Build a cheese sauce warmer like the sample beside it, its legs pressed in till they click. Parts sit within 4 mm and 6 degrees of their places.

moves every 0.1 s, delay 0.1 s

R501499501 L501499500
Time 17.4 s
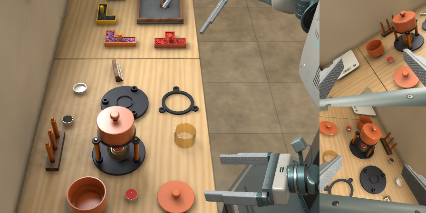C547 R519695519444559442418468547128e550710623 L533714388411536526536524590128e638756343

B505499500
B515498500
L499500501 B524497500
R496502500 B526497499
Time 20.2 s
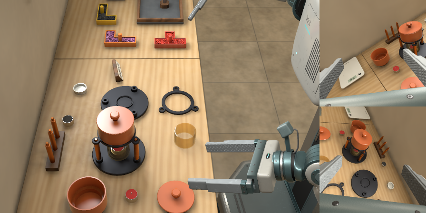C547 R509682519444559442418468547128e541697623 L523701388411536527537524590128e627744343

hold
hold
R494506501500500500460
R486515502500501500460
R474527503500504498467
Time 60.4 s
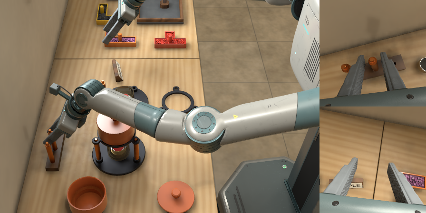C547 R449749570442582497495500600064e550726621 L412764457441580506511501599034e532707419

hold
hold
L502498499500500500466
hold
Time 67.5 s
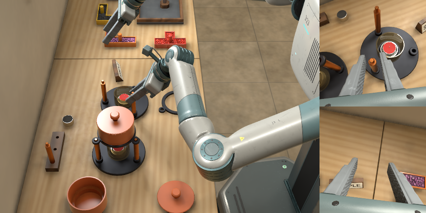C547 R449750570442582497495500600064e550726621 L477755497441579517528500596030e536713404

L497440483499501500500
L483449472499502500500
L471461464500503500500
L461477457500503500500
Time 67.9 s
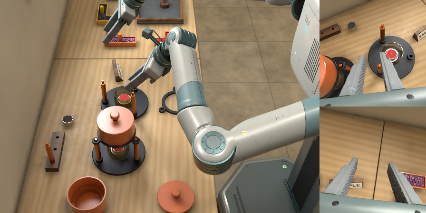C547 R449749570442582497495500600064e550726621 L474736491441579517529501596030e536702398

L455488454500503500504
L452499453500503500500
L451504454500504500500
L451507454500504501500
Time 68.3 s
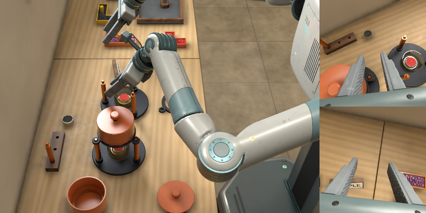C547 R449749570442582497495500600064e550726621 L458732476443580520533500594034e538700390

L452508454500503501500
L452510455500503501500
L451511456500503501500
L451512456500503501500
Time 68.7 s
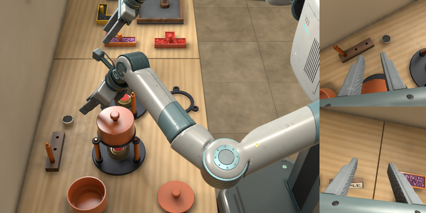C547 R449749570442582497495500600064e550726621 L441736461444580522537500593034e539700388

L452514458500503501500
L457516462500503500500
L463517468
L473516478
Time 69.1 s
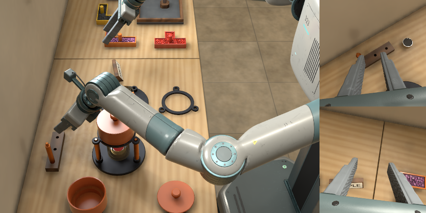C547 R449749570442582497495500600064e550726622 L424741447445580525541500591034e537700393

L482514487
L492510495
hold
hold
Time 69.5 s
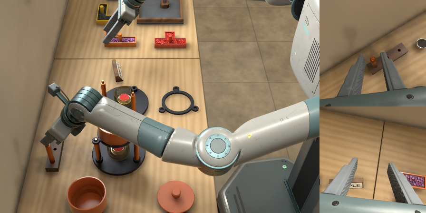C547 R449750570442582497495500600064e550726622 L418746443445580525541500591034e536701397

L502499499500500501500
hold
hold
L501500500
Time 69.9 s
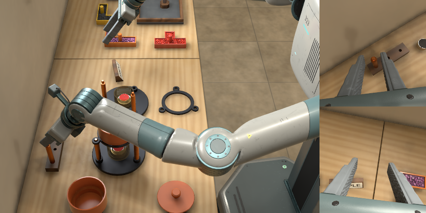C547 R449749570442582497495500600064e550726622 L418746443445579525541500591034e536701397

L499507500
L497516501
L494527503
L492534504
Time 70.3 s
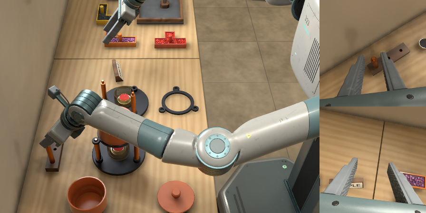C547 R449749570442582497495500600064e550726622 L417750443445579525541500591034e535703399

L491536504500500500500
L493533503
L495523502
L498515501
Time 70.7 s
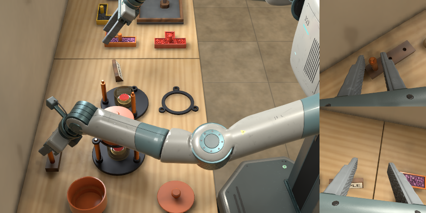C547 R449750570442582497495500600064e550726621 L414761445445580525542500591034e534706406

L500507500
hold
hold
hold
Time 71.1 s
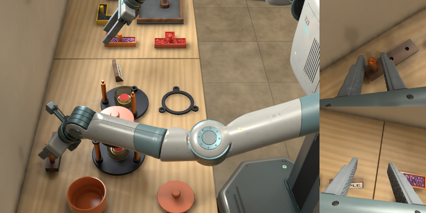C547 R449749570442582497495500600064e550726621 L413765445445580525541500591034e534708409

L502499499500500500466
hold
hold
L503498499
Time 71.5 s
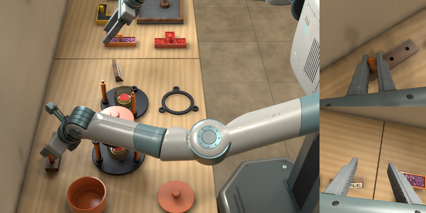C547 R449749570442582497495500600064e550726622 L412765445445580525541500591015e534707409

L503495499
L503489499
L503480501
L505472503
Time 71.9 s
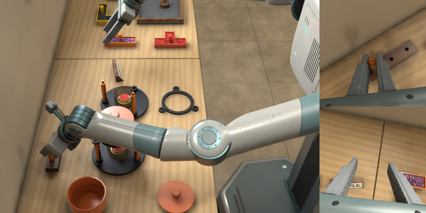C547 R449750570442582497495500600064e550726621 L413762445445580525541500591015e534706408

L511468511
L520468524
L530472537500501500500
L536477546
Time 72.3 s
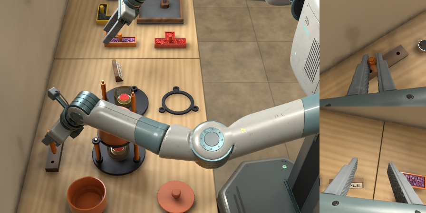C547 R449749570442582497495500600064e550726622 L418752452445580525541501591015e534704403

L540481550501502500500
L541485553501503500500
L541488553
L541490553500503499500
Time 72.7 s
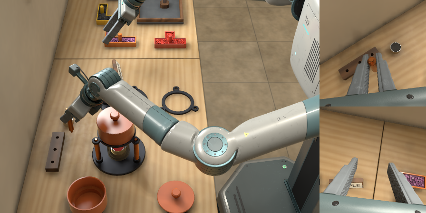C547 R449749570442582497495500600064e550726622 L431747470445579526543501590015e535704400

L542490554500503499500
L541490554
L541489554500503500500
L541490553
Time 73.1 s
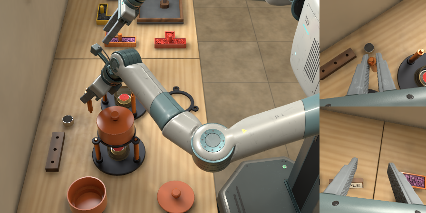C547 R449750570442582497495500600064e550726621 L443744486446580527546501589015e535704402

L541490553500503500500
L542491553
L541494553501503500500
L541498553
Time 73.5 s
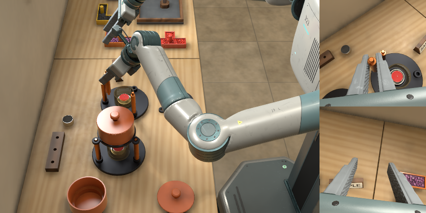C547 R449750570442582497495500600064e550726621 L458741507447579529548501587015e532704412

L540506552500503500500
L539516550
L533527542500502500500
L525535531
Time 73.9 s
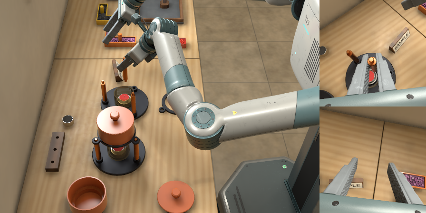C547 R449749570442582497495500600064e550726621 L471746524447580530551501586015e531707423

L516536518
L509531509
L504521503
hold
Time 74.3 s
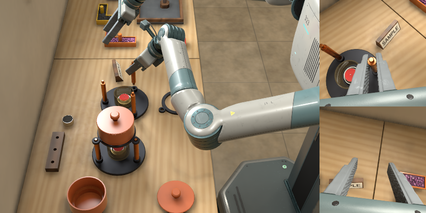C547 R449750570442582497495500600064e550726621 L475757529448579531551500586015e533715427

hold
hold
hold
L502505498
L501510498500500499500
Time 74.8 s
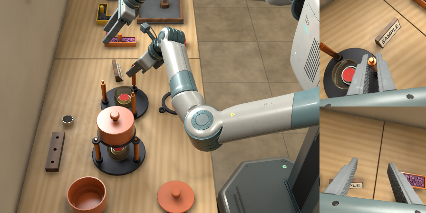C547 R449749570442582497495500600064e550726621 L475759529448579531551500586015e533715427

L501515498
L501515499
L502514499
L502513499
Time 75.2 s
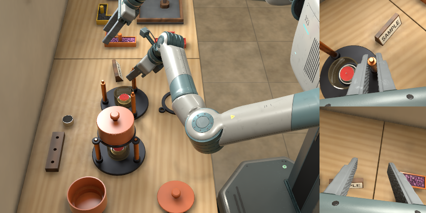C547 R449749570442582497495500600064e550726621 L475763529448580531551500586015e534718427

L501514499
hold
hold
L502513499499500499500
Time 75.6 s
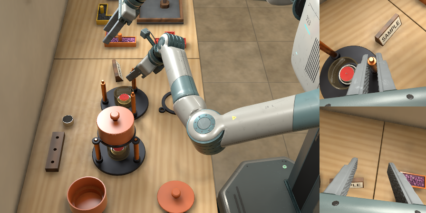C547 R450749569442581497495500600064e550726621 L475763529447579532551500586015e534718426

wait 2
L502505499500500499500
L501498499500500500500
L501496499
hold
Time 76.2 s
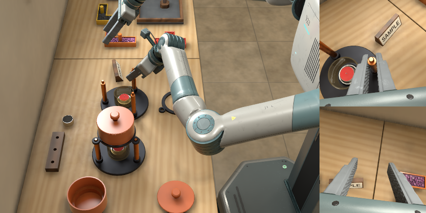C547 R449750570442582497495500600064e550726621 L475763529448579532551500586015e534719426

hold
L502496499500500500515
hold
hold
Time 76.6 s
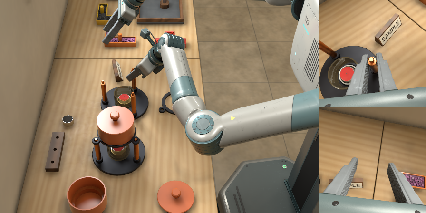C547 R449749570442582497495500600064e550726621 L475763529447579532551500586029e534719426

hold
L501498499
L503492498e498494500
L506483497e497489496
L510469494
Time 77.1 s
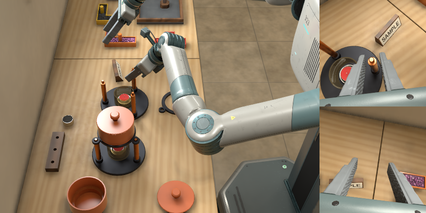C547 R449749570442582497495500600064e550726621 L475761528448579532551500586030e534716425

L514460492
L526464489500499499500
L538477485500498499500
L549497482499496499500
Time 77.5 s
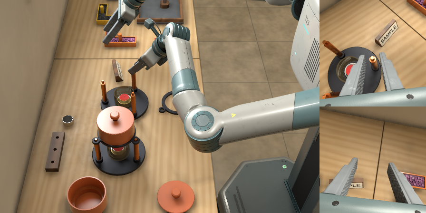C547 R449749570442582497495500600064e550726621 L481750526448579532551499586030e532711421

L553513481499495498500
L554525481498494498500
L554531482498493497540
L553534483498493498540
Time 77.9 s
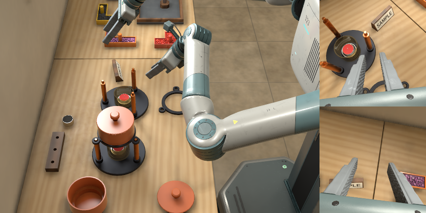C547 R449749570442582497495500600064e550726621 L498754520447580528546500589030e535717417

L550536484499493498540e511528498
L543536486499494498540
L534534489499495498540
L523529493499497498527
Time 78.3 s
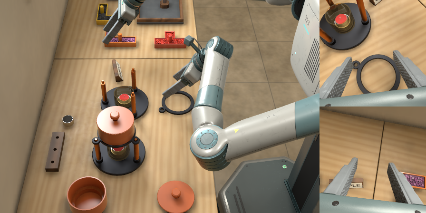C547 R449749570442582497495500600064e550726621 L514766515447582523539500592111e539727417

L513523496
L506513498
hold
hold
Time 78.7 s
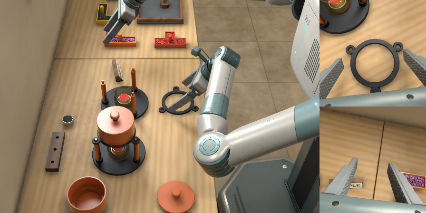C547 R449750570442582497495500600064e550726621 L518774513447583521537500593128e541731417

hold
L499505501
L497511502
L497515502
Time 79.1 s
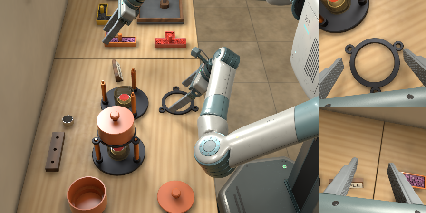C547 R449749570442582497495500600064e550726621 L518775514448583521537500593128e541732417

L497514502
L498511501
L499508500
hold
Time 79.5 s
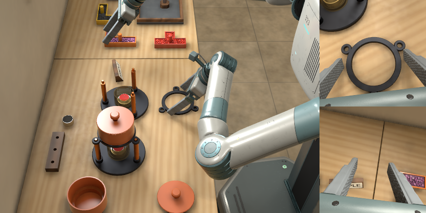C547 R449749570442582497495500600064e550726621 L517780514448583521537500593128e542734417

hold
hold
L501499500501500500484
hold
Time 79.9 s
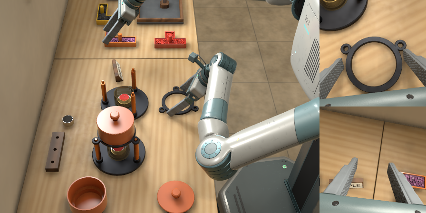C547 R449749570442582497495500600064e550726621 L517780514448583521537500593126e542734417

hold
hold
L501497500
L501488500
L500475499500500500490
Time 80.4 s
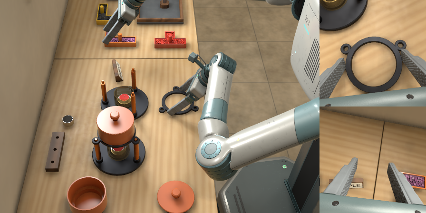C547 R449750570442582497495500600064e550726621 L516780514448583521537500593119e542734417

L498458499500503501500
L496446499500507501500e484464496
L489438500500512501500
L481436500500515500500
